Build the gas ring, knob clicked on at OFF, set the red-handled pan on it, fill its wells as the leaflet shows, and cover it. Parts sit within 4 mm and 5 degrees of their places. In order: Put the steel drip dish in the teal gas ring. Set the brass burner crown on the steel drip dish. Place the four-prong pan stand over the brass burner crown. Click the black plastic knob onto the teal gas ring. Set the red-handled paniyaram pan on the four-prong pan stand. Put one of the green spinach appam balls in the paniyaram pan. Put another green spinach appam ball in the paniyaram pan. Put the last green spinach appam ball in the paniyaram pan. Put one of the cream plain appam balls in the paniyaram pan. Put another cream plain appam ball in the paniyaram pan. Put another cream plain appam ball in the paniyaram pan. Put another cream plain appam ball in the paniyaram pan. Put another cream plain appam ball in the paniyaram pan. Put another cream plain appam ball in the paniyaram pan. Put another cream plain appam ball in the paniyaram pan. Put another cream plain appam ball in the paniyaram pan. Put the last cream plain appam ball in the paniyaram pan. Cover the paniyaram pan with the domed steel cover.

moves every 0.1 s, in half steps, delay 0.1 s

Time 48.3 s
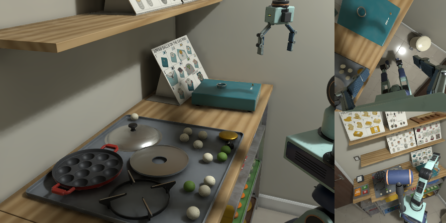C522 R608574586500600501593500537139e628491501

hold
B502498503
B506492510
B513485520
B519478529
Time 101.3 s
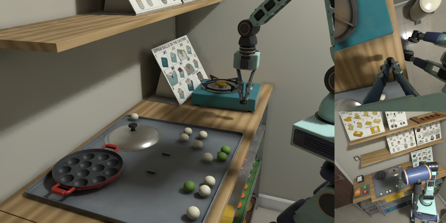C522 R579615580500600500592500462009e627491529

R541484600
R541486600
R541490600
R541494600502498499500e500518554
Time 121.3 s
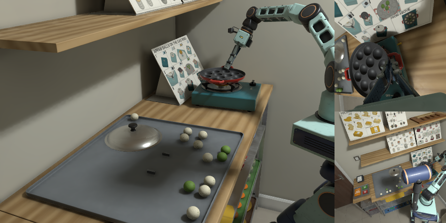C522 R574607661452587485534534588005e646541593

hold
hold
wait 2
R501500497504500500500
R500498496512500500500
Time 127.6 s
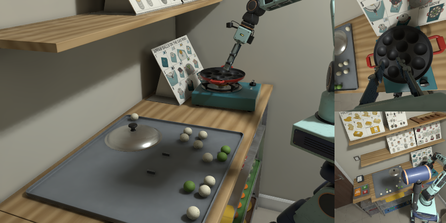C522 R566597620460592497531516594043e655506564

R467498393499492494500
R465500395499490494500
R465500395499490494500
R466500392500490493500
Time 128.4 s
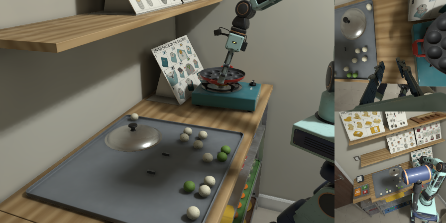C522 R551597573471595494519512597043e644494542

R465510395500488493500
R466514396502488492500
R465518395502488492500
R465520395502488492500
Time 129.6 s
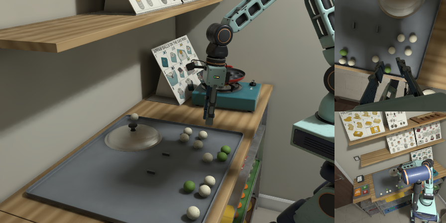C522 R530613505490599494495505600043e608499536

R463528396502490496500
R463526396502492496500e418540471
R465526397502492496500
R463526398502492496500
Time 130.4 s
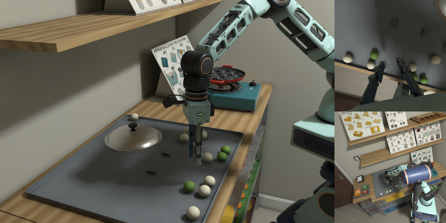C522 R515624461499600498483502599043e576519517

R481514443500496500500
R487510463500498500500
R490506476500498500500
R494504483
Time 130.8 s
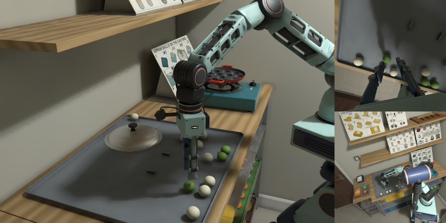C522 R512627452500600499481501598043e571525509

R495502489
R496502493
R499502494500498500500
R500502496
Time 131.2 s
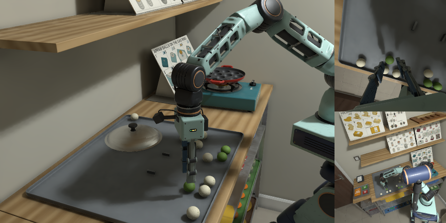C522 R511627450500600499480501598043e571526508

hold
hold
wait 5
R499500498
hold
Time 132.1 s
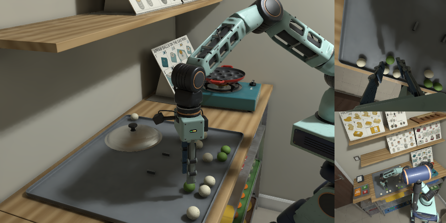C522 R511627450500600499480501598043e571526508

hold
hold
R498516501
R498532501498500501500
R500536500e489516505
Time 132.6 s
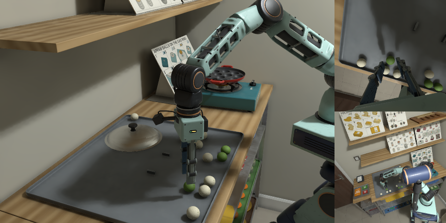C522 R511630450500600499480501598043e570527508

R500526500e490514504
R500520500
R500516500
R500510500
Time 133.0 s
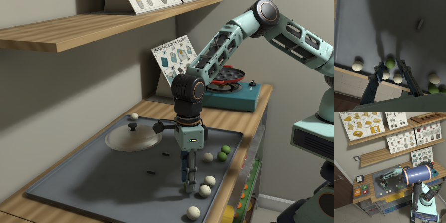C522 R511635450500600498480501598043e568530508

R500506500
hold
hold
R499500498500500500493
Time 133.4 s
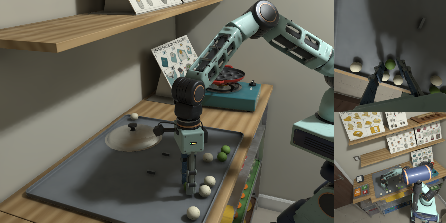C522 R511636450500600498480502598043e568530508

hold
R500500500
hold
hold
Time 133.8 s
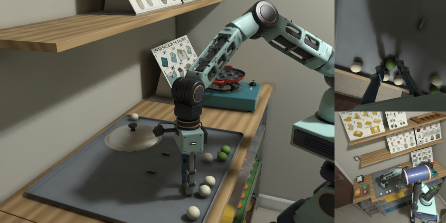C522 R511636449500600498480502598036e568530508

hold
hold
R500500500500500500497
hold
hold
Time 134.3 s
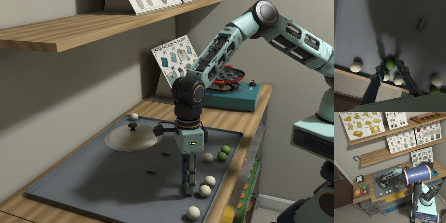C522 R511636449500600498480502598034e568530508

R500496500
R500484500
R500470500
R500462500
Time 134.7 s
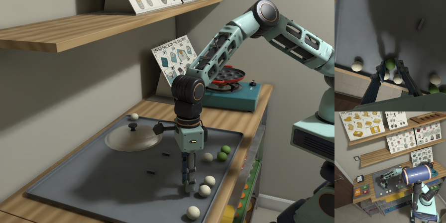C522 R511633449500600498480502598033e569529508

R500462500
R500470500
R502478499
R502488499
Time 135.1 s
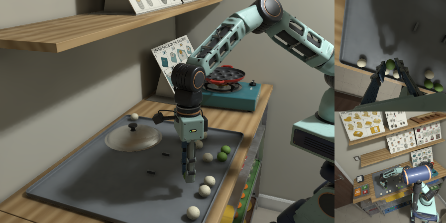C522 R511626450500600498480502598033e571526508

hold
hold
hold
R509494525
R517488553
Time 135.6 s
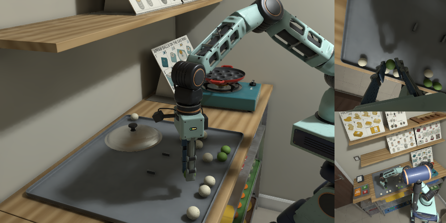C522 R511626450500600498480502598033e572524510

R525480579
R530478594500502500500e543458565
R534478601e548460567
R534478601501502497500e550460558
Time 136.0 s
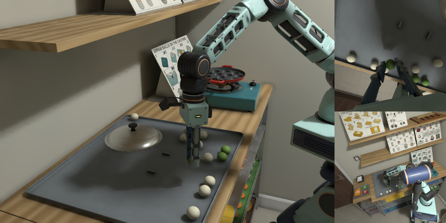C522 R516621468499600498481501598033e581515523

R534478601e555462551
R533478599502504499500e557466547
R535478603
R534476601501502497500
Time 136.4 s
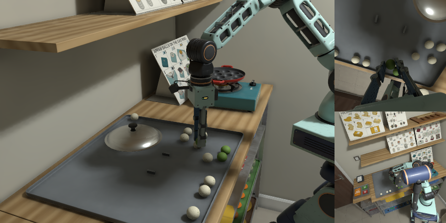C522 R524617490499600499483501598033e594507533

R533476599501502497500
R534476601501504497500
R533476599502504499500
R533476599502504499500
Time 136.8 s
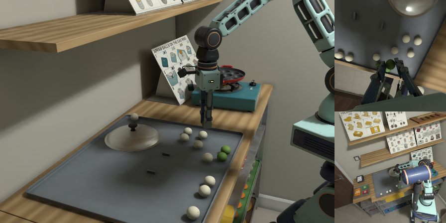C522 R531611512499600499485501599033e607501539

R533474599e555484520
R533474599499504498500
R533474599499504498500
R533472599502504499500
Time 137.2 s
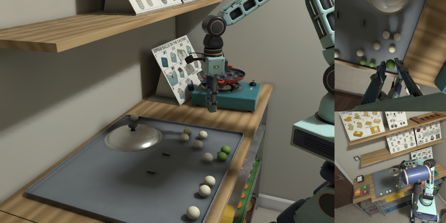C522 R538606534499600498488502599033e619498543

R534474597502504499500
R534474601502504499500
R533476602502504499500
R532478600502504499500
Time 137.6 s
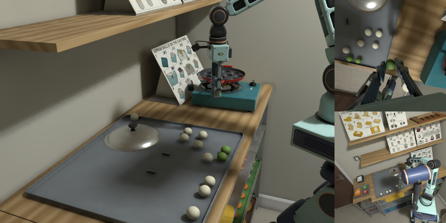C522 R545600556499600499490501600033e627497545

R534482601502504499500e524508527
R533484602
R531488603500504500500
R532492600
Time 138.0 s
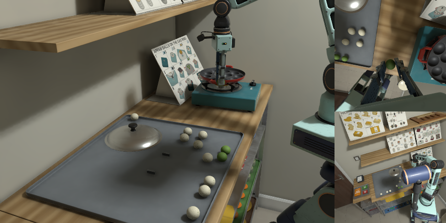C522 R552596579499600499493501600033e631499552

R532496605502504499500
R532500605
R530502601
R529504604503502501500
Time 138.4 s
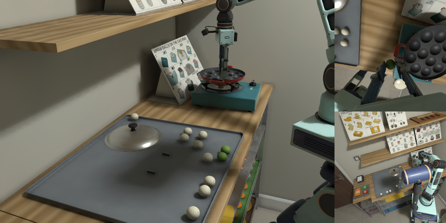C522 R558595601500600499495501600033e633504561

R529508604
R530510601500504500500
R530512597e502544553
R526512587e501542547
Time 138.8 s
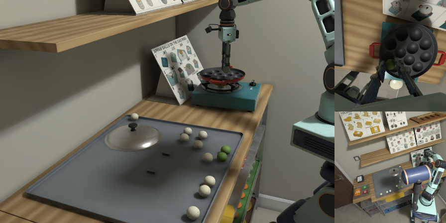C522 R565597624500600499497501600033e633513572

R517512565503500501500
R510514543
R505522520
R501532506
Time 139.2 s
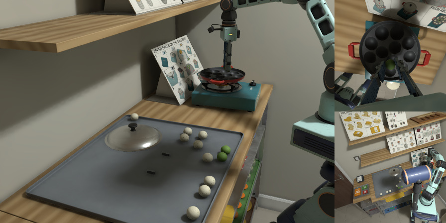C522 R568600637499600499497501600033e632519577

R500530500
R499522498
R500514500
R500508500500500500506
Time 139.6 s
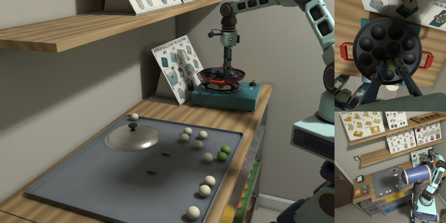C522 R568606637499600500497500600033e632520578

R500504500
hold
hold
hold
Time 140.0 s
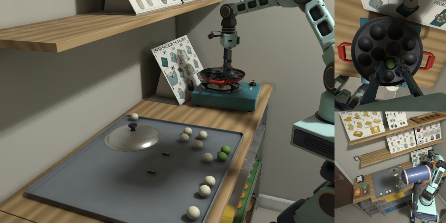C522 R568607637500600500497500600039e632520578

hold
hold
hold
R500482500
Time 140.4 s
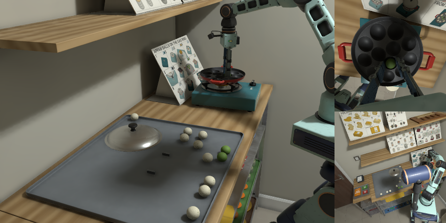C522 R568607637500600500497500600039e632520578

R499464498
R497458492
R496464482500500500504
R492474453
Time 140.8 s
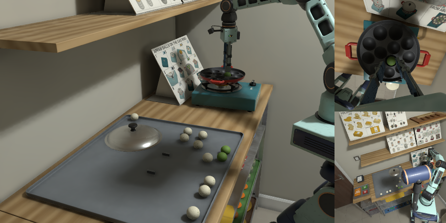C522 R568599635499600500497500600039e632517576

R487484426499498503500
R484492406499496503500
R481496394499496503500e518456449
R480500392
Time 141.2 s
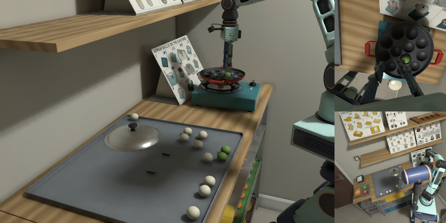C522 R565597616497600500495499600043e636507565

R480502392499498503500
R479504391498496504500
R479504391498496504500
R479506391498496504500
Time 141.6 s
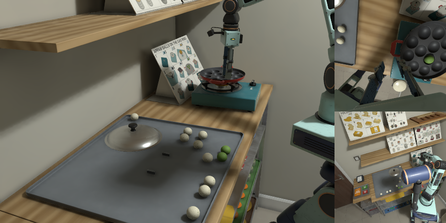C522 R560597592495600500493499600043e637498552

R480508395498496504500
R479510393498494504500
R480514392498494504500e499482453
R481518394498496504500e498484459
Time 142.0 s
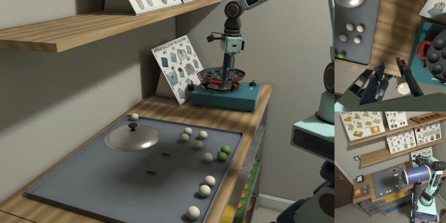C522 R556600569492600500489499599043e637493540

R481522397497496507500e495486461
R480528395497494507500e492490465
R482532398
R480536399498496504500
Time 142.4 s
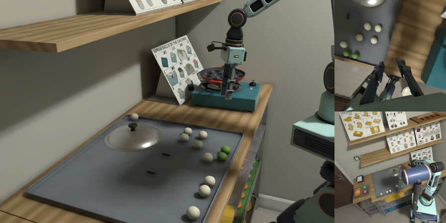C522 R552605546489599498486500599043e635491532

R480540399499496506500
R482538403499496506500
R481538401498496504500
R478538401498496504500
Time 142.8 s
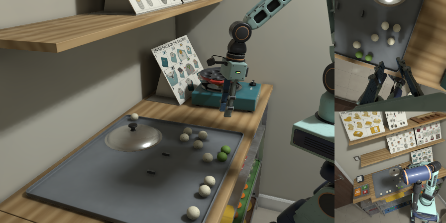C522 R549614524486599497483500599043e629492531

R478538403498496504500
R480536404499496506500
R481532408
R484526421499498503500
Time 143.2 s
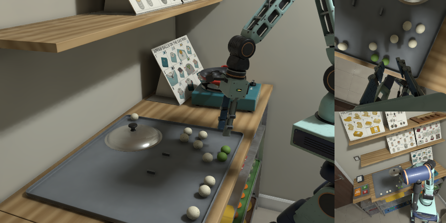C522 R545622502484599496481500598043e617494529

R486522440
R491516459
R493510474
R497506483
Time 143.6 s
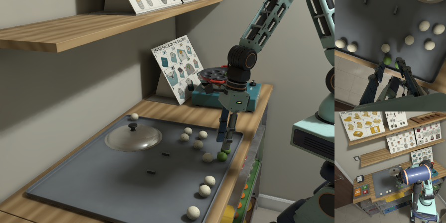C522 R543626492483599496480500598043e610496527

R497504488
R496504490
R499504494
hold
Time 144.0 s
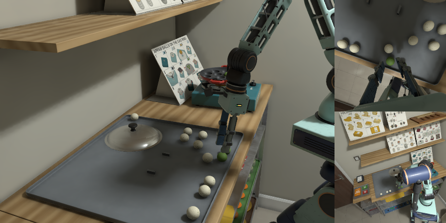C522 R542627490483598496480501598043e608497526

hold
hold
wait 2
R498516501499498503500
R497532499
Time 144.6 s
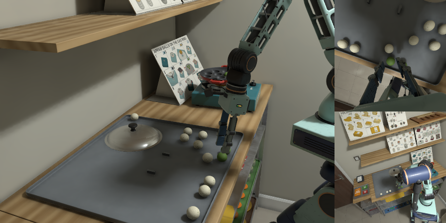C522 R542627490483598496480501598043e608497526

R497536499
R497528499
R500520500
R500514500
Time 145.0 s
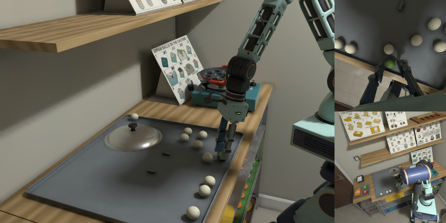C522 R542634490482598495479501598043e603500526

R498510501
R498508501
hold
hold
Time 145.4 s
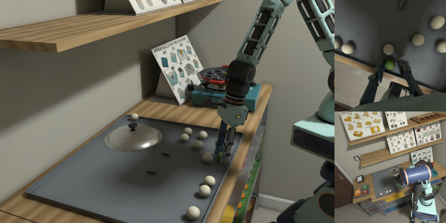C522 R541636490482598495479501598043e601500526

R500500500500500500493
hold
hold
hold
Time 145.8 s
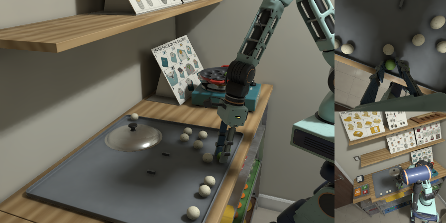C522 R541636490482598495479501598036e601500526

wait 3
R500500500500500500497
hold
R500498500
R500494500
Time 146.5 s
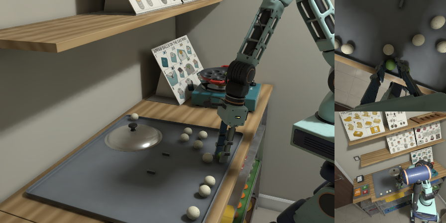C522 R541636490482598495479501598034e601500526

R500484500
R500472500
R502464499
R502462499
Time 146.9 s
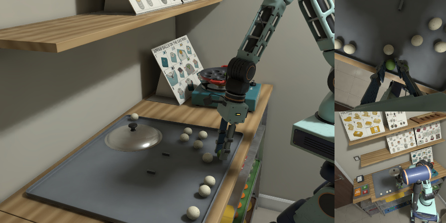C522 R541632490482598495479501598033e606498526

R500470500
R500478500
R499488498
hold
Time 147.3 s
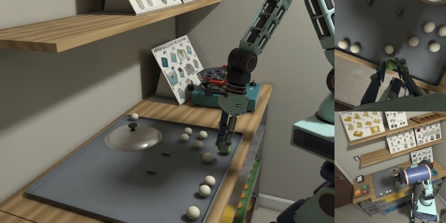C522 R542626490482598495479501598033e609496526

hold
hold
R502490527500504500500
R506480555500508500500
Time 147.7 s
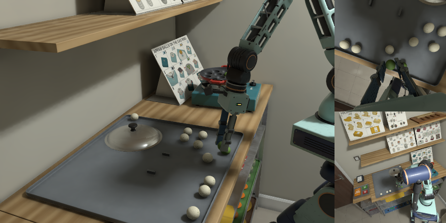C522 R541625492482598496480501598033e611496526

R509472579500510500500e547488523
R511470594499512498500
R512468606499516498500
R512466606500516500500
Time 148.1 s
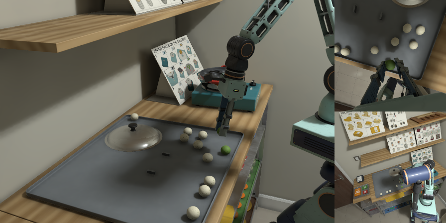C522 R543618512482598497490501599033e622493530

R510466604502516499500
R512468603502518499500
R512466606500520500500
R513464605500520500500
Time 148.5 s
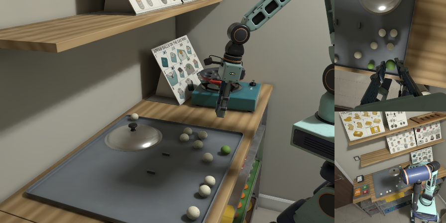C522 R545611535481598499503502600033e630491530

R510464604502522499500
R510466604502522499500
R512466606502522499500
R512466606502524499500
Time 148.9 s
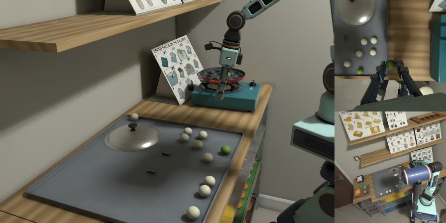C522 R548603558482598502519501598033e633491533

R512470606502524499500e508508535
R513472608503524501500
R513478612501522502500
R514482609500520500500
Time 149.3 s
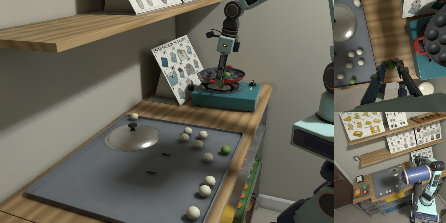C522 R550597582482598505536501593033e635494541

R513488612502520499500
R513492608502520499500
R514498609503520501500
R514502614503518501500
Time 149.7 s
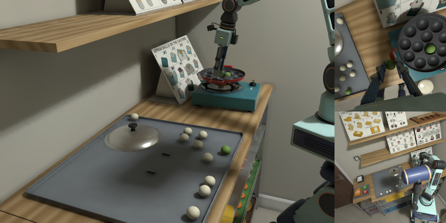C522 R553595606484598508550501587033e633499553

R515504611500516500500
R514508609500514500500
R513510605503514501500
R512512596503512501500
